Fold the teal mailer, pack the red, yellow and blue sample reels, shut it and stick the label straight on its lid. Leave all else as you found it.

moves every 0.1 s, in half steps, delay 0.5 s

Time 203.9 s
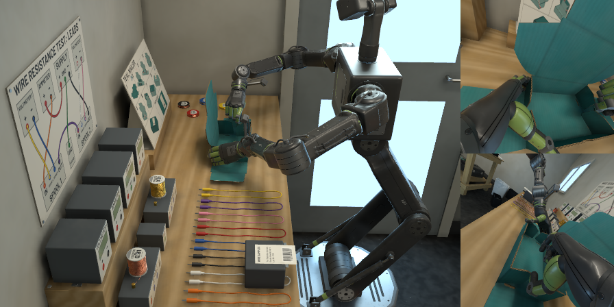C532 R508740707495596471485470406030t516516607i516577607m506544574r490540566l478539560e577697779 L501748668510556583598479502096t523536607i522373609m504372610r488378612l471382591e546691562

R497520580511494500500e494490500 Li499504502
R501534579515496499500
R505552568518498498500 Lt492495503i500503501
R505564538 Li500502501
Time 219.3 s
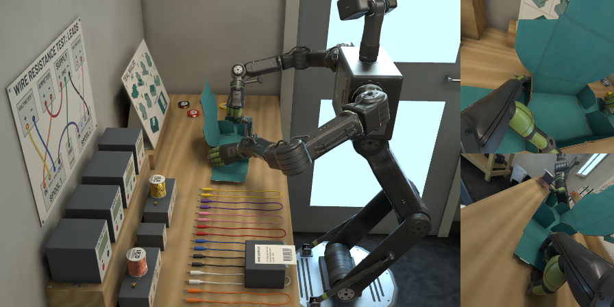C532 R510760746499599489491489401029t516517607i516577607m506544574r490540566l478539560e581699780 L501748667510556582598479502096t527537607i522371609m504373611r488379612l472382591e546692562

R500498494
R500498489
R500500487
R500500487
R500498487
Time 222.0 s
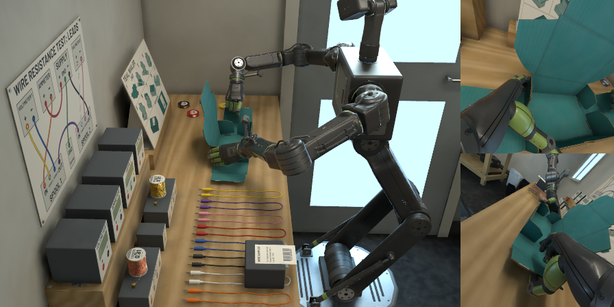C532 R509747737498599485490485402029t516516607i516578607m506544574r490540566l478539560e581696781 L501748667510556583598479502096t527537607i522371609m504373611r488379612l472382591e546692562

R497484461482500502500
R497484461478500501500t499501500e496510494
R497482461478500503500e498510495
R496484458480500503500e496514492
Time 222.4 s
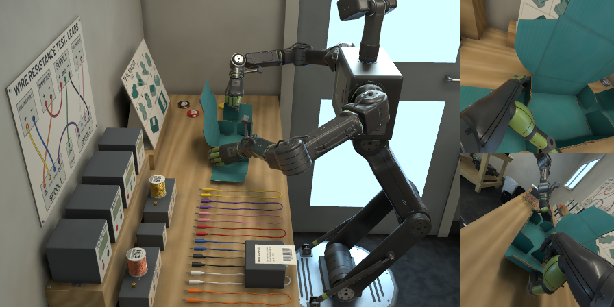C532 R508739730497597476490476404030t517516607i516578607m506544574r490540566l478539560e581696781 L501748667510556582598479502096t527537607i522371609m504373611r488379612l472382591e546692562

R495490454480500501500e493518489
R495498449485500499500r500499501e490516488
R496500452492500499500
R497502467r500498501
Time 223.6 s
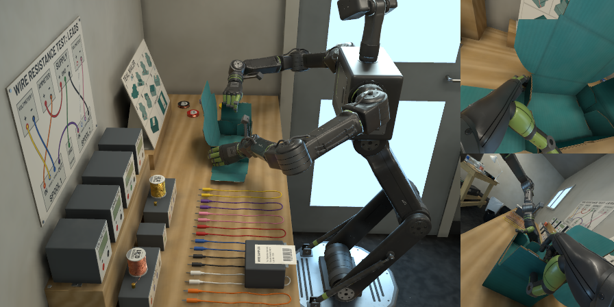C532 R506731710495587451491451413031t516515607i516578607m506544574r490541566l478539560e577701777 L501748668510556582598479502096t527537607i521371609m504373611r488379612l472382591e546692562

hold
Rr500497502
R500498500
R503490510
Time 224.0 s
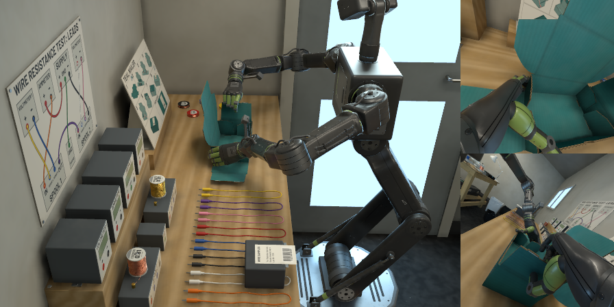C532 R506731710495587451491451413031t516515607i516578607m506544574r490541566l478539560e578701777 L501748668510556582598479502096t527537607i521371609m504373611r488379612l472382591e546692562

R504482525501500498500t499505497r500498502
R504478542504500499500r500499501
R506480560511500500500
R510486574516500497500r500500499
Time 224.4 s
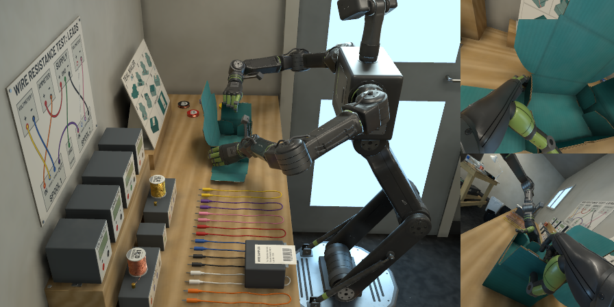C532 R506731710494587451491451413030t516515607i516578607m506544574r490540566l478539560e578701777 L501748668510556583598479502096t527537607i522371609m504373611r488379612l472382591e546692562

R509490582518500496500t500498500r500502498
R509494582518500498500t501496501
R506498553513500498500t501496502
R503500520
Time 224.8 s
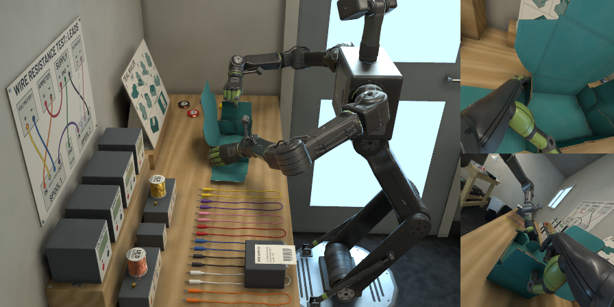C532 R507728717495588453491453412025t515520605i516578607m506544574r490538568l478539560e579699779 L501748667510556583598479502096t527537607i522371609m504373611r488379612l472382591e546692562

hold
hold
R501498498
hold
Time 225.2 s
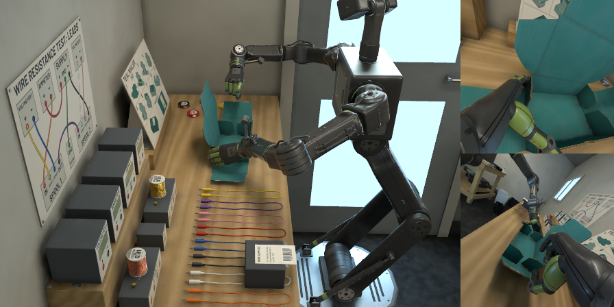C532 R509727734496593465490465407027t516519606i516578607m506544574r490540566l478539560e582694782 L501748667510556582598479502096t527537607i522371609m504373611r488379612l472382591e546692562

hold
R499498496
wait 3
Ri500500501
Rt501497506i500505508m499500507r500500503
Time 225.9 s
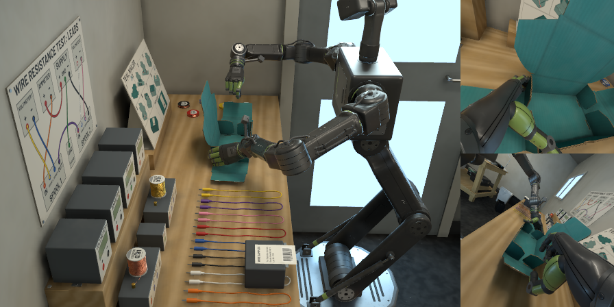C532 R509727736497594466490466406029t516517607i516578607m506544574r490540566l478539560e582693783 L501748667510556583598479502096t527537607i522371609m504373611r488379612l472382591e546692562

Rt501488514i501515516m498510530r500500519l501498510
Rt501479516i502525514m498538547r498521547l500505533
Rt496476509i504518508m498559540r497550551l496534547
Rt500484502i504507502m499551519r497562532l491562531
Rt499493499i503503499m500523502r500546508
Rt500497499m500509499r501518499l498529496
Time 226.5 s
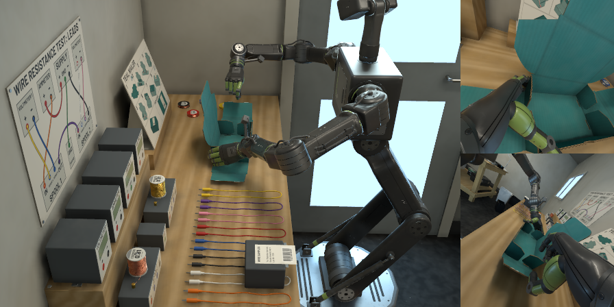C532 R509727735497594466490466406033t517515611i516581613m506543579r490540568l479539560e582693783 L501748667510556583598479502096t527537607i522371609m504373611r488379612l472382591e546692562

Rr500508499l501512495
Rr500504499l501506497
Rl500504498
hold
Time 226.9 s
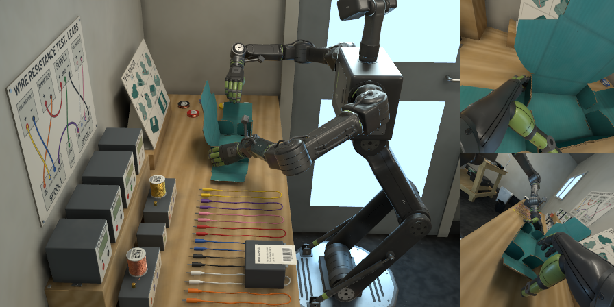C532 R509727735497594466490466406096t516490624i520603625m504601626r487593623l473584609e582693783 L501748667510556583598479502096t527537607i522371609m504373611r488379612l472382591e546692562

hold
hold
hold
hold
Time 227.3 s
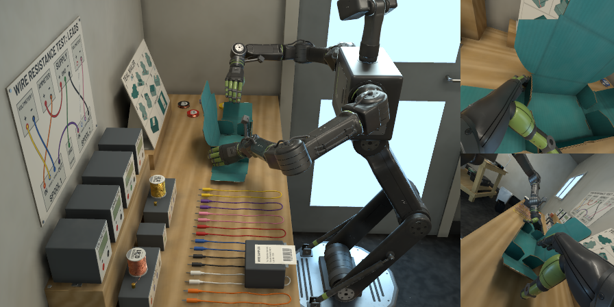C532 R509727735497594466490466406096t515488623i521602625m504606625r488606622l472604603e582693783 L501748667510556583598479502096t527537607i522371609m504373611r488379612l472382591e546692562

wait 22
L507524498
L509524499
L511524498
hold
hold
hold
hold
hold
hold
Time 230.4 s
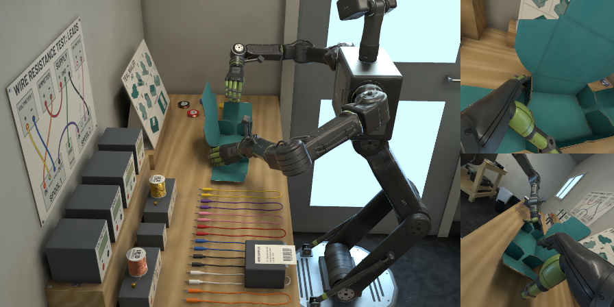C532 R508727735497594466490466406096t515488623i521602625m504606625r488607621l472604602e582693783 L501748667510556583598479502096t527537607i522371609m504372611r488378612l472381591e546692561

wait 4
R505506515491500501500t500506501i500499500m500496500r500496500l500498501
R510514527482500502500t500517502i500490500m500487500r500487500l500491505e511504504
R507530515480502501500t500517501l500492504
R501540496482502502500t500513500i500493498m500488500r500488500l501493503
R499536480484500503500t500512500i500492499m500488500r500488500l501489503
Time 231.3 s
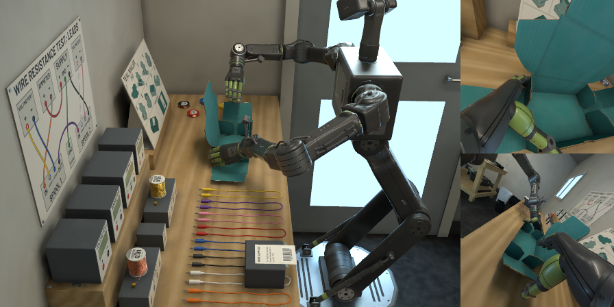C532 R508727735497594466490466406096t515488623i521602625m504606625r488607621l472604602e582693783 L501748667510555583598479502096t527537607i522371609m504372611r488378612l472381591e546692561

R497522473484500503500t500508500i500488500m500488500r500488500l500487502
R498508470487500502500t500508500i500488500m500489500r500489500l499490500
R499496468491500501500t500505500i500499500m500501500r500496500l499497499
R498488470496500501500t501515498i500496500m500499500r500497500l500500499
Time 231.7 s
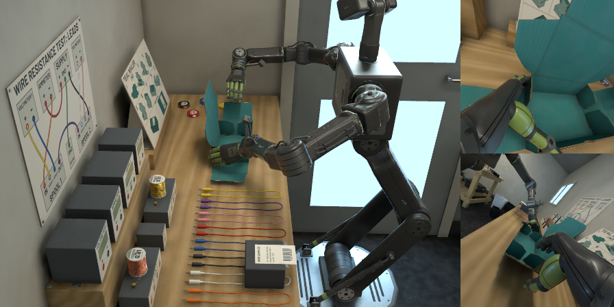C532 R510732738496589455490455411074t515504624i521592626m504594625r488594621l472595607e584695783 L501748667510556583598479502096t527537607i522371609m504372611r488378612l472381590e547692561

R499484474t500502500m500498500r500498500
R498480476t501510498i500490499m500493499l500499500
R499480474t499494501i500499500m500497500
R497478467t499493500
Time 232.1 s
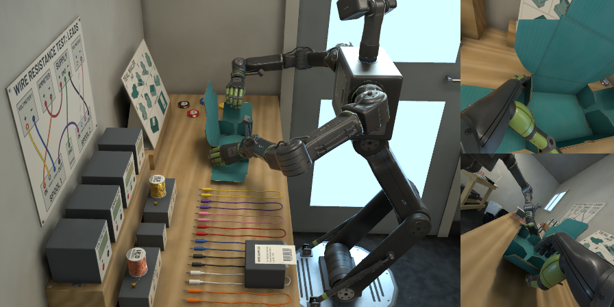C532 R509736732494584446491445417050t515514624i521579625m504580625r488580621l473580610e584700781 L501748667510556583598479502096t527537607i522371609m504372611r488378612l472381590e547692561

R497476461t499491501
R497478461t500495500
R496484463e491496497
R496492464e489498496
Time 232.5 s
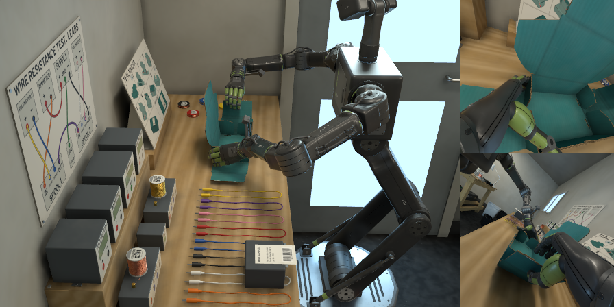C532 R508733727494583445491444417040t516521624i521575625m504578625r488578621l473580609e583701781 L501748667510556583598479502096t527537607i522371609m504372611r488378612l472381590e547692561

R496496463e487504493
R497498454t500502501e486508491
R495502447t500503501e483508488
R497510450503500499500
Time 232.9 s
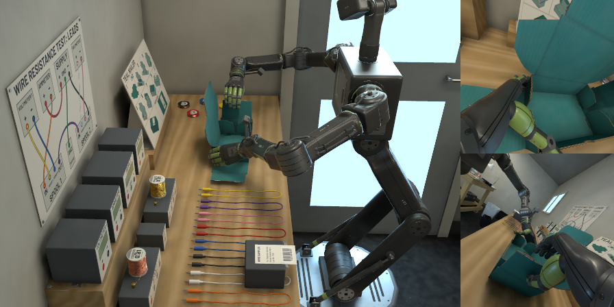C532 R507728719494583445491445417049t515513624i521577625m504577625r488578621l472580609e582700780 L501748667510556583598479502096t527537607i522371609m504372611r488378612l472381590e547692561

R498518459507500498500t500504500
R499528466513500500500
R499538472515500499500t500506499
R499540478518500498500t500506499
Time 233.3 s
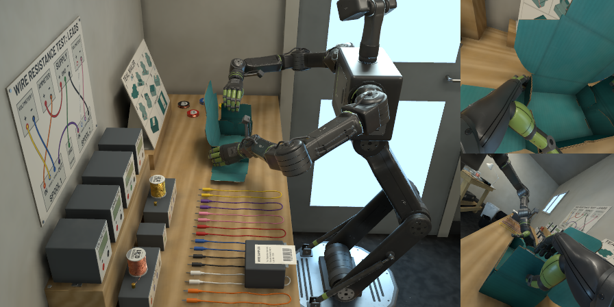C532 R506727710494583445491444417049t515513625i521577625m504577625r488578621l472580609e579701779 L502748667510556583598479502096t527537607i522371609m504372611r488378612l472381590e546692561

R499538485518500498500t500503499
R501536492518498498500
R503532499518500498500t500498501
R503526503517500500500t500495501
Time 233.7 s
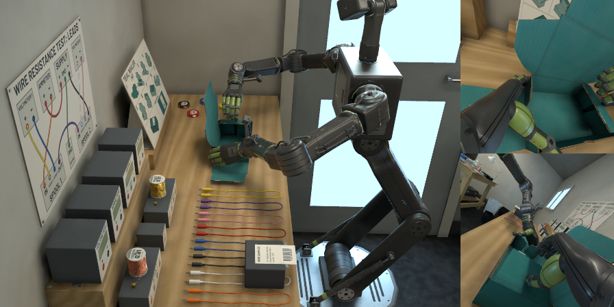C532 R506732702495587451490451413048t515514625i521577625m504577625r488578621l472580609e576702776 L502748667510556583598479502096t527537607i522371609m504372611r488378612l472381590e546692561

R502520505513500498500t500494501
R501512504509500499500t500493501
R501504503t500492501
Rt500491501
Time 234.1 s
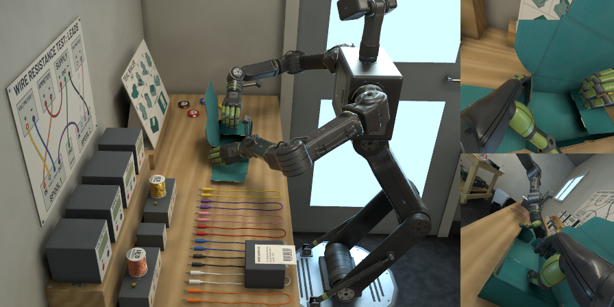C532 R505740700497593463490463408040t515522623i521577625m504577625r488578621l472580609e572702774 L502748667510555583598479502096t527537607i522371609m504372611r488378612l472381590e546692561

Rt500491501
hold
Rt500491500
Rt500491500
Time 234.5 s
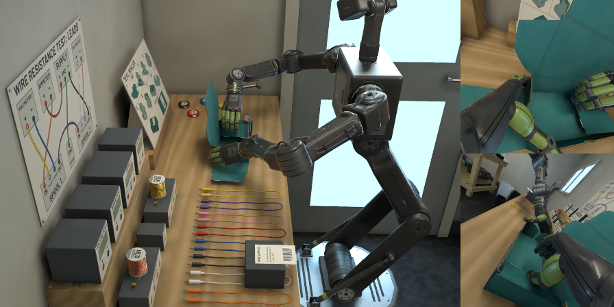C532 R505743700497596471490471405041t515521624i521577625m504577625r488578621l472580609e571701773 L502748667510555583598479502096t527537607i522371609m504372611r488378612l472381590e546692561

Rt500487499i500504500m500503500r500503500l500503500
R503494497494500500500t500473498i500516500m500515500r500515500l501511499
R506482489487500502500t501460494i500526499m500525500r500524501l500519495
R505466491480500501500t502461492m500522500r500522500l500516495
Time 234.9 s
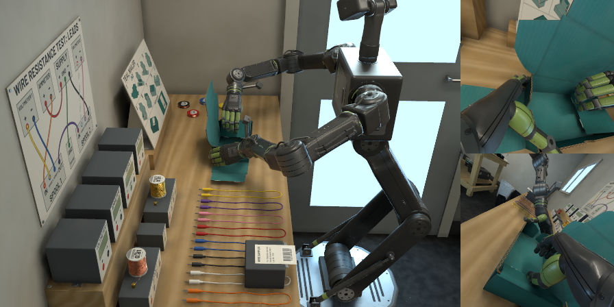C532 R505743700497596471490471405043t515519625i521577625m504577625r488578621l472580609e571701773 L502748667510555583598479502096t527537607i522371609m504372611r488378612l472381590e546692561

R503454497476502502500t502470490
R502440507478502503500t503480492l500505498e511494510
R502434518480500501500t504487494e512484515
R504432537480500501500t501494497l500502499
R505436553480500503500t501505502
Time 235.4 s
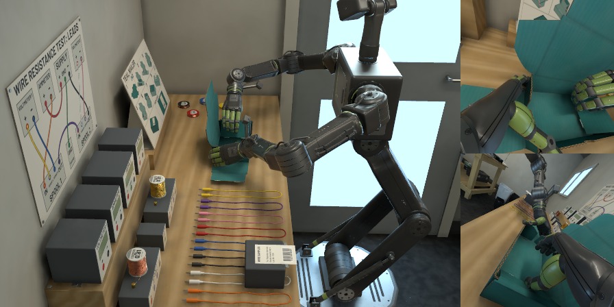C532 R506741697497594467490467406076t515502625i521593626m504592626r488592622l473592608e571702773 L502748667510555583598479502096t527537607i522371609m504372611r488378612l472381590e546692561

R506454566482500502500t499513507
R508474573482500502500t499514507
R508500577480500501500t497510504
R509522575480500501500
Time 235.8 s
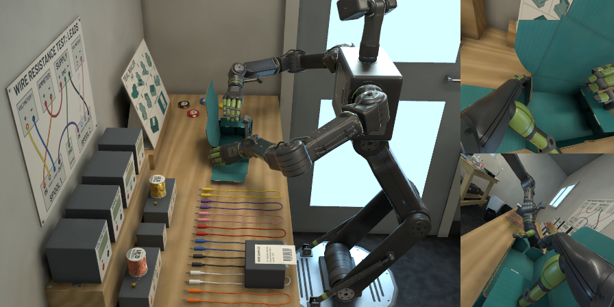C532 R506729697495588452491452413096t518474616i521603624m504604625r488605622l472601604e574701775 L502748667510555583598479502096t527537607i522371609m504372611r488378612l472381590e546692561

R508538560487500502500
R507544547491500501500e508530490
R504528525t499500500e500526489
R502510507498500499500
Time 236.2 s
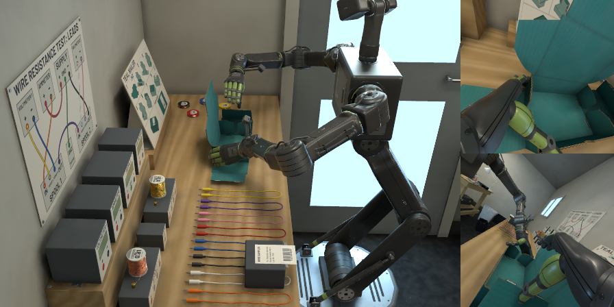C532 R508718711493580440492440420096t518485622i521603624m504604625r488605622l472603603e580699780 L502748667510555583598479502096t527537607i522371609m504372611r488378612l472381590e547692561

hold
hold
hold
hold
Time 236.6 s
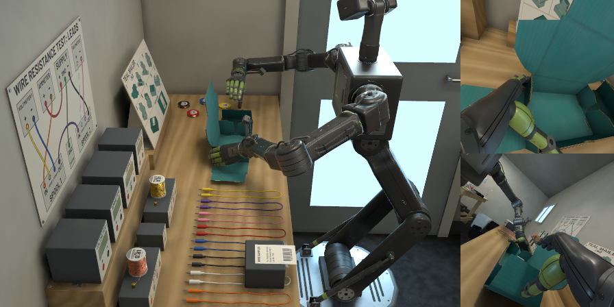C532 R509725724492572432492431428096t516489623i521603624m504604625r488605622l472603603e584704780 L502748667510556583598479502096t527537607i522371609m504372611r488378612l472381590e547692561

R503516492
R505534487500498500500
R504542478498498499500
R501538475
R500522483497500501500
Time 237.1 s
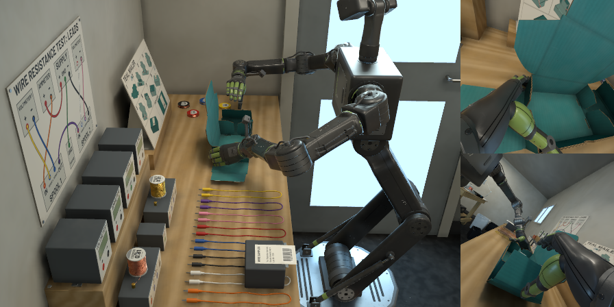C532 R509727725492572431492430429096t515489623i521603624m504604625r488605622l472603603e585705779 L502748667510556583598479502096t527537607i522371609m504372611r488378612l472381590e547692561

hold
hold
hold
R500500487t500509501i500494501m500494500r500495500l500496502
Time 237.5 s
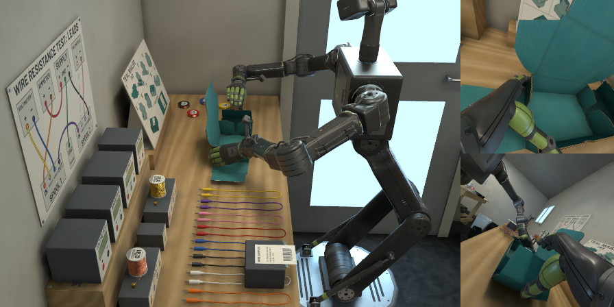C532 R510733723493571430493430429096t515489623i521603624m504604625r488605622l472603603e584708777 L502748667510556583598479502096t527537607i522371609m504372611r488378612l472381590e547692561

R499500474t500516501i500485501m500488500r500489500l500491504
R497498471t500515501i500486501m500488500r500489500l500492504
R497496478t500498500i500488500m500488500r500489500
R499496480t500505500i500499500m501500500r500494500l500495502
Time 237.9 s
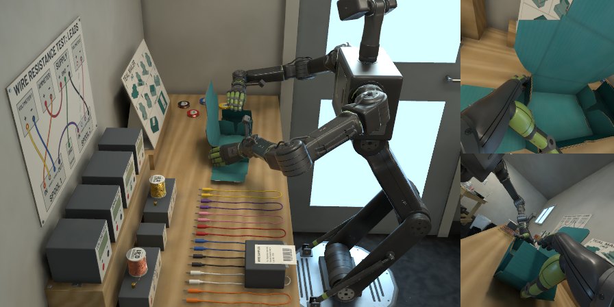C532 R509736721493571429493429430096t515489623i521603624m504604625r488605622l472603603e584710776 L502748667510556583598479502096t527537607i522371609m504372611r488378612l472381590e547692561

R500496483t501520500i500495501m501500500
R500496483t502536498i500491501m500498500
R499496485t502535497i500485500m500494499r500496500
R501498485t502529496i500484499m500492499l500498501
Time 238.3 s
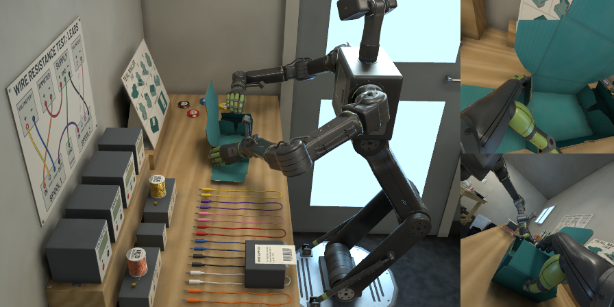C532 R509736717493571430493429430075t515502624i521591626m504593625r488595622l472596607e584711775 L502748667510556583598479502096t527537607i522371609m504372611r488378612l472381590e547692561

R501500485t499485500i500503499m500496500r500496500
R500500483t499481501r500498500l500499500e496498499
Rt499480500
R501508492t499483500
